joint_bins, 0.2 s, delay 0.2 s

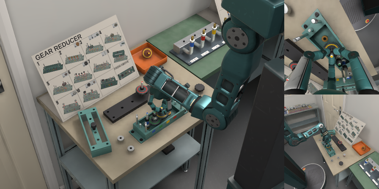R joints -19 -1 99 -39 -89 -104, 396 37 72, 0 0 -100, -51 86 0, 13, tips 0 -14 152, 13 7 152, -13 8 152. Torso joints 824. Base. Camera -499 666 1243, 61 -36 -71, -52 -85 -1

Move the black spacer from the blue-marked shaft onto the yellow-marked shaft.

128 128 129 128 128 128 32 128 126 128 130 129 128 126 129 128 128 128 128 128
